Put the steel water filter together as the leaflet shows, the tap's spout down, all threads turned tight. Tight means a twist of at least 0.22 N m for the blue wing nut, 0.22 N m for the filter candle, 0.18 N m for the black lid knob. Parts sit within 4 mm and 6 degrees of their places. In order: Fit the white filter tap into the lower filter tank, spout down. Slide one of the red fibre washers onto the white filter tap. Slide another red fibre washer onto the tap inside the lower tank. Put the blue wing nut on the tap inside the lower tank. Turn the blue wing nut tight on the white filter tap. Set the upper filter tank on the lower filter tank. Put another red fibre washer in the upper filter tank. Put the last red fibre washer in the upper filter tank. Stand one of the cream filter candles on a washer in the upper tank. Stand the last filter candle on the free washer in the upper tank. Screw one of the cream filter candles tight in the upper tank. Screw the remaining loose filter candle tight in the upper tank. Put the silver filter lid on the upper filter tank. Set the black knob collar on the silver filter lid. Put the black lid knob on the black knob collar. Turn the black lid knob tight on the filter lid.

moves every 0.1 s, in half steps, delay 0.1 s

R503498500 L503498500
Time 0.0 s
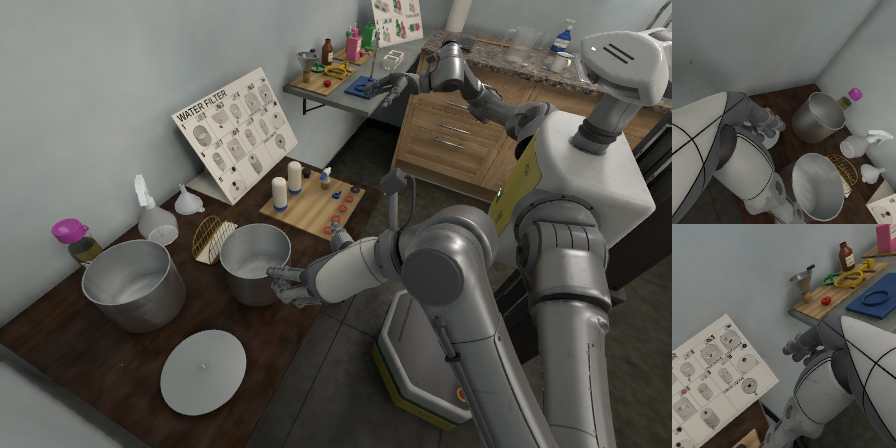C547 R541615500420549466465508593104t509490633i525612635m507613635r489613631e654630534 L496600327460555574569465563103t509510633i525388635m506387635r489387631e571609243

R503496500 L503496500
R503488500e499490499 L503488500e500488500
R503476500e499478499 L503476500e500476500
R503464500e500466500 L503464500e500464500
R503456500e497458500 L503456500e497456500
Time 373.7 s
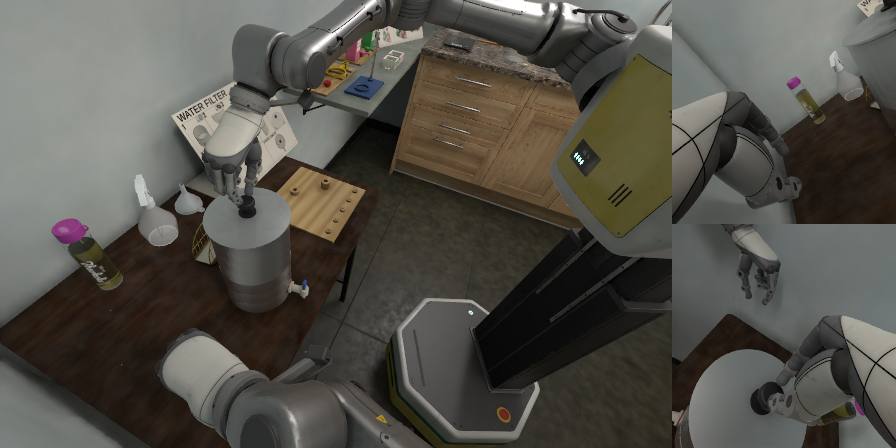C547 R465601358500600500464500407004t516536634i517565635m507547580r489544571e538539439 L460626291468593519580537454016t515472634i516426635m507454580r489456571e571565230

R506510503
R504510501
R504512501500520500500
R503512503500550500500
R503512503500572500500
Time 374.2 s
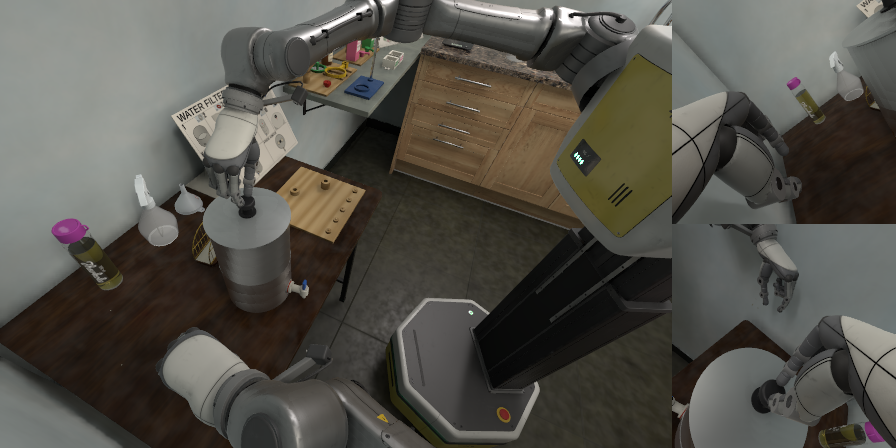C547 R465602358500600499461499408004t516536634i517565635m507547580r489544571e539537440 L460626291468593519580537454016t515472634i516426635m507454580r489456571e571565230

R503512503500578500500i500501500
R504512501500576500500
R504512501500576500500
R504512501500586500500
R504512501499602501500i500501501e489508452
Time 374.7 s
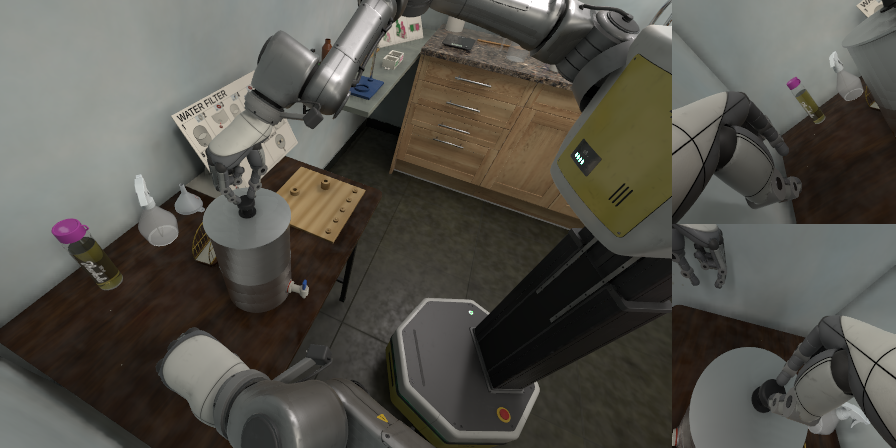C547 R465603359501600500412501453004t516536634i517565635m507547580r489544571e540528438 L460626291468593519580537454016t515472634i516426635m507454580r489456571e571565230

R506512500499612501500e487506426
R503512500500618500500e487510401
R503512500501620501500e489520384
R503512500501618501500i499501500e494528373
R503512500503614500500
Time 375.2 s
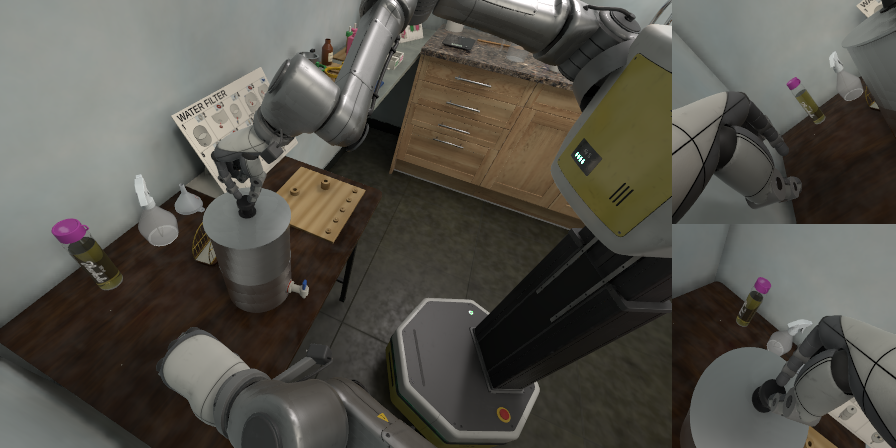C547 R465603359500600499414501551004t516536634i517565636m507547580r489544571e537529415 L460626291468593519580537454016t515472634i516426635m507454580r489456571e571565230

R501512499503608500500
R501508499503594500500
R503498500501554501500
R503490500503520503500i500501500
R504490504
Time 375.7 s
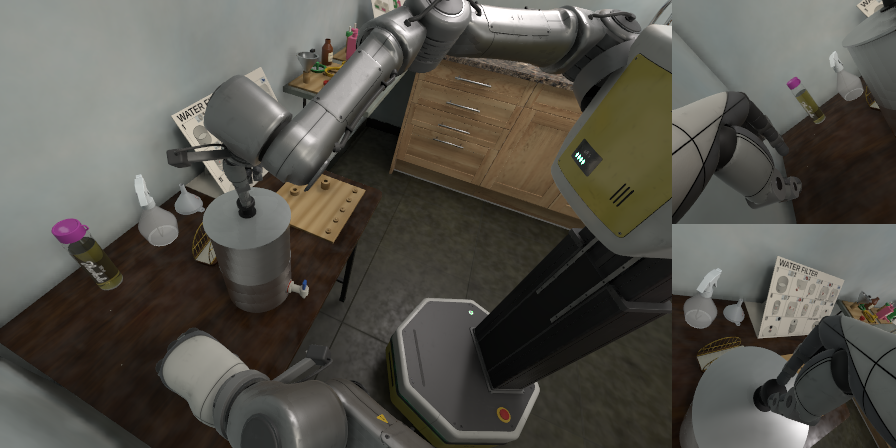C547 R465602358501600499470502595005t516536634i517566636m507547580r489544571e540537393 L460626290468593519580537454016t515472634i516426635m507454580r489456571e571565230

hold
Ri500499500
hold
hold
R500498503500458500500e494476546
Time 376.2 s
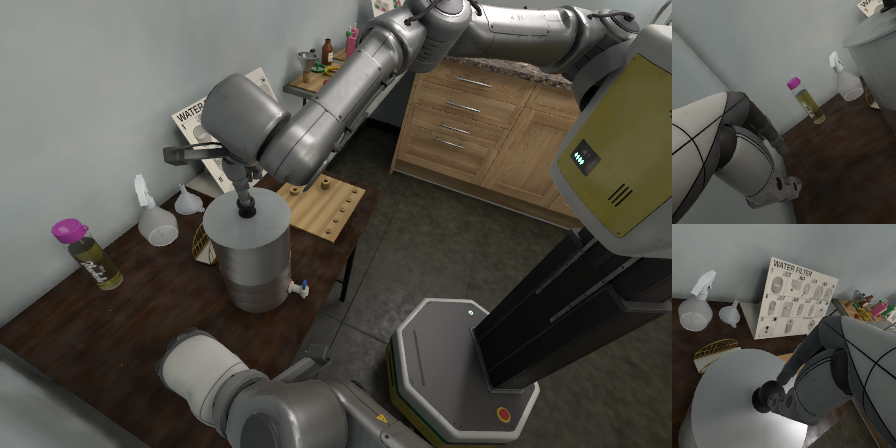C547 R465601358500600500471500596005t516536634i517565636m507547580r489544571e540537393 L460626290468593519580537454016t515472634i516426635m507454580r489456571e572565230

R502498504500414500500
R505496507499392501500
R506498505497386500500e494474622
R503500503499382499500e502480613
R503500500499382499500
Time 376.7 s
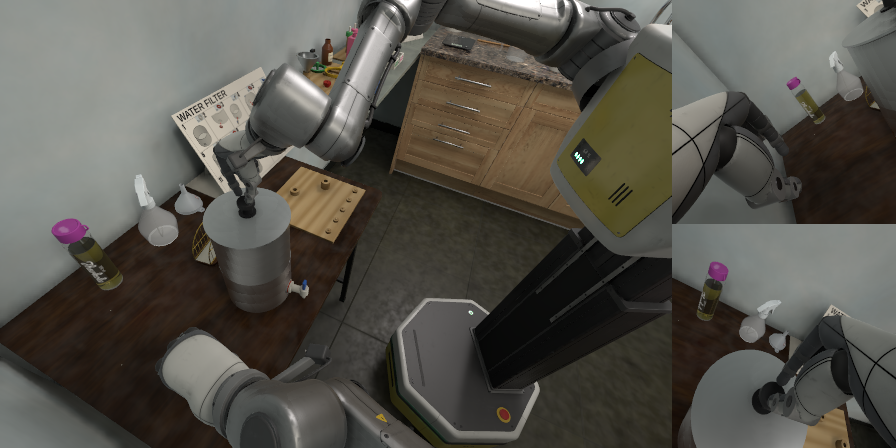C547 R465601358500600500407500536004t516536634i517565636m507547580r489544571e538527422 L460626291468593519580537454016t515472634i516426635m507454580r489456571e571565230

R504500501497382500500
R503498503497382500500e511510583
R503496506497394500500
R502494504496412502500e505494521
R501496501496422502500
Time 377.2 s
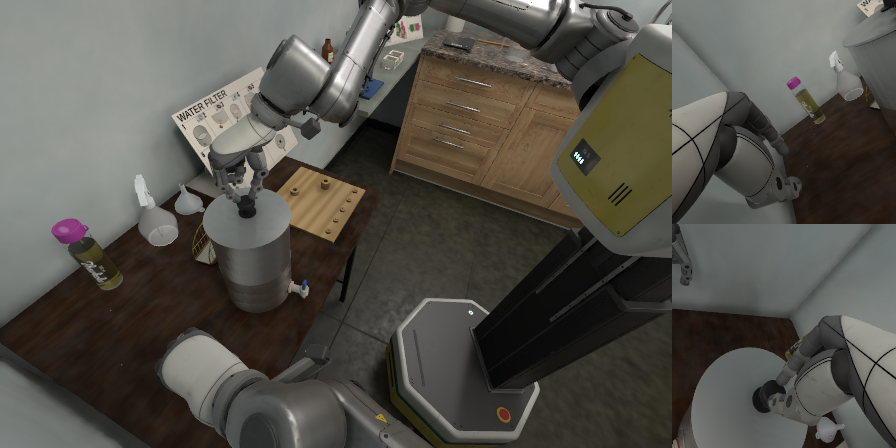C547 R465602358501600501414501449004t516536634i517565636m507547580r489544571e540526440 L460626291468593519580537454016t515472634i516426635m507454580r489456571e572565230

R500494500497424500500e493542502
R501496501499426501500
R502500504500424500500
R504502504500442500500
R507508501499472499500
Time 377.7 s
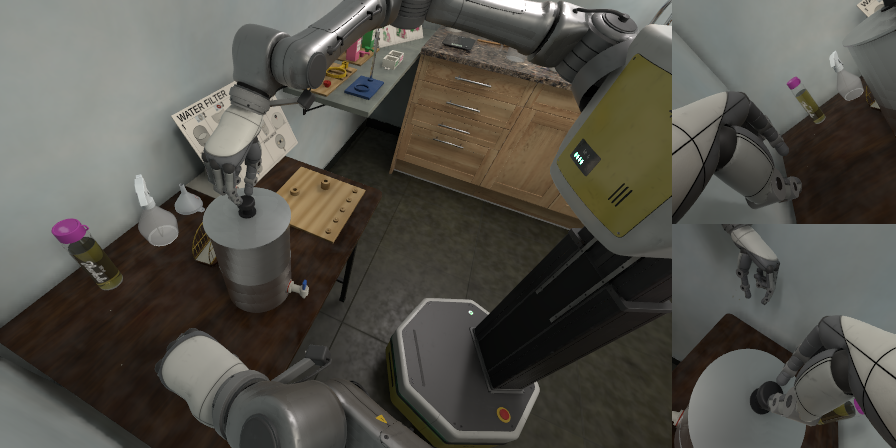C547 R465602358500600500467500406004t516536634i517565636m507547580r489544571e538538438 L460626291468593519580537454016t515472634i516426635m507454580r489456571e572565230

R504510501
R504512501
R503514503500520500500
R503512503500550500500
R503512503500570500500
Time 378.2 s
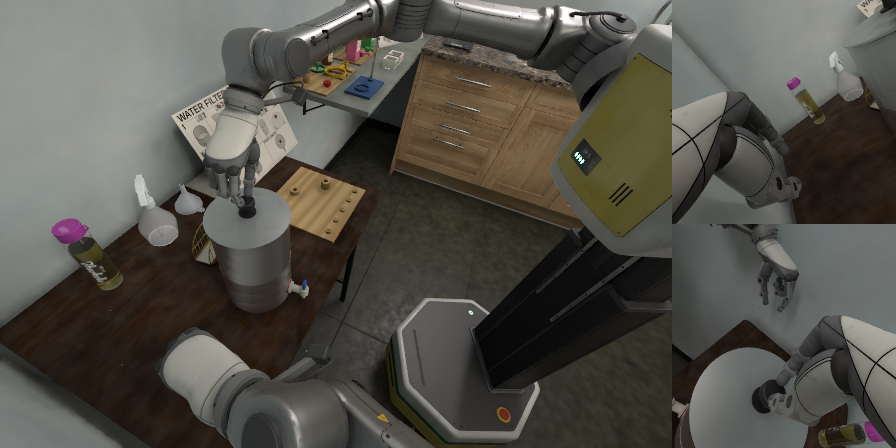C547 R465603358500600500455500411004t516536634i517565636m507547580r489544571e539536440 L460626291468593519580537454016t515472634i516426635m507454580r489456571e571565230

R503512503500576500500
R504512501499578499500
R504512501499578499500
R504514501500586500500
R504514501500602500500
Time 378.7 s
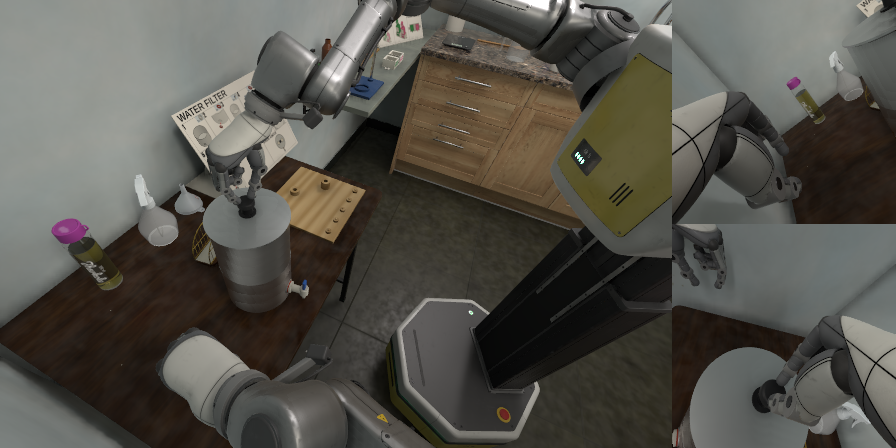C547 R465603359501600500408501461004t516536634i517565635m507547580r489544571e540527438 L460626291468593519580537454016t515472634i516426635m507454580r489456571e571565230

R504512501500614500500e487510426
R503512500501618501500e487512401
R503512500501618501500e489518384
R503512500501618501500i500501500e494530373
R503512500503614500500e501546365
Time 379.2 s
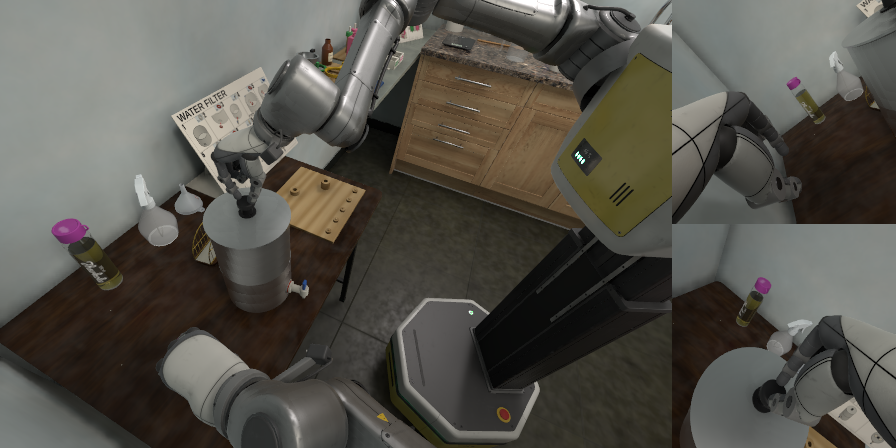C547 R465603359501600498414501551004t516536634i517565635m507547580r489544571e537529415 L460626291468593519580537454016t515472634i516426635m507454580r489456571e571565230

R501512499503610500500t500501500e512558359
R501508499503594500500e521560367
R504498498503554503500e514538413
R504492501
R504490504i500498500
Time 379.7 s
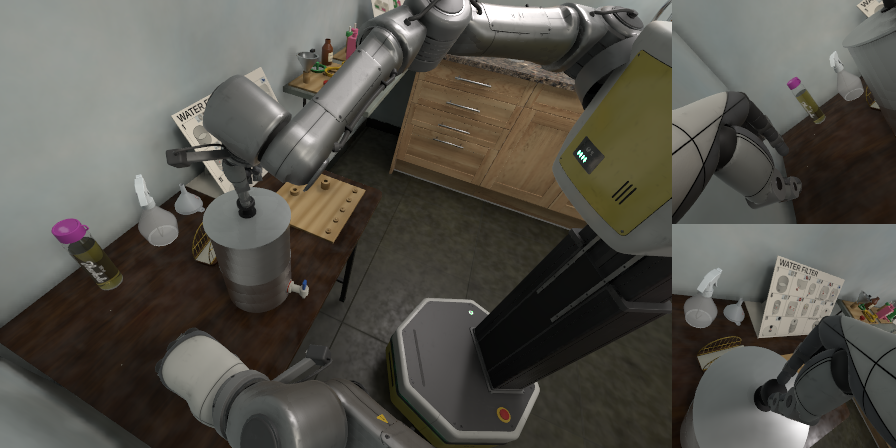C547 R465603358501600499470501595004t516537634i516567636m507547580r489544571e540537394 L460627290468593519580537454016t515472634i516426635m507454580r489456571e571566230

hold
hold
hold
R503498503500502500500
R502498504500500500500
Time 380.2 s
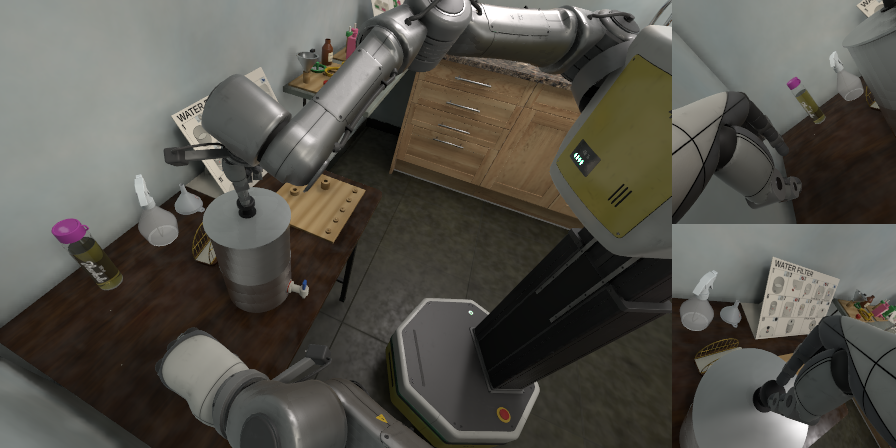C547 R465602358500600500471500596004t516536634i517565636m507547580r489544571e540537393 L460626290468593519580537454016t515472634i516426635m507454580r489456571e572565230

R502498504500470500500
R503498506500428500500
R505498507499400501500e485456614
R505498507499388501500e494460619
R504498504499384499500
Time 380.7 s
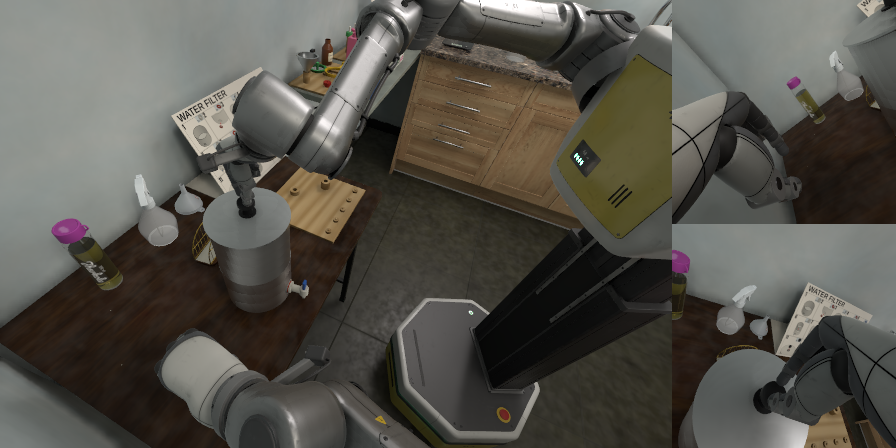C547 R465602359500600500420499560004t516536634i517565636m507547580r489544571e538528415 L460626291468593519580537454016t515472634i516426635m507454580r489456571e571565230

R503498500499382499500
R503500500497382500500e508506602
R503500503497380500500
R504498504497390500500e510504560
R502496504496408502500e507494528
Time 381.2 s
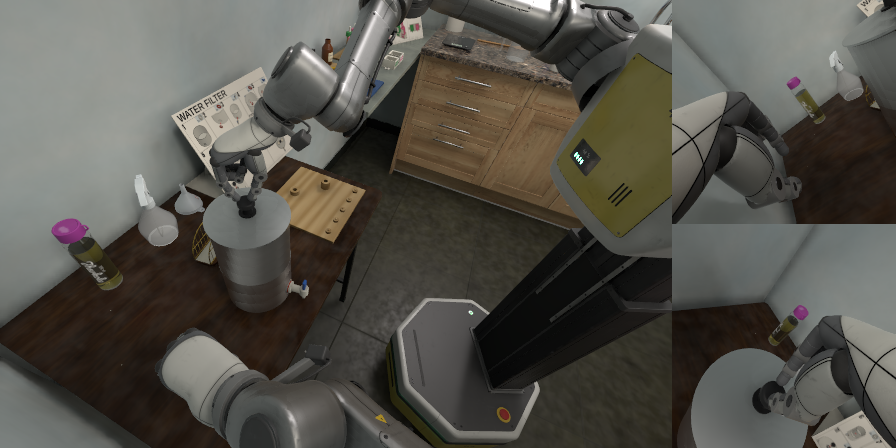C547 R465602358501600501408501461004t516536634i517565636m507547580r489544571e540527438 L460626291468593519580537454016t515472634i516426635m507454580r489456571e572565230

R501494501496420502500
R500496500497424500500
R500496500499424501500e486576501
R501498501499424501500e484608494
R505502507499436499500
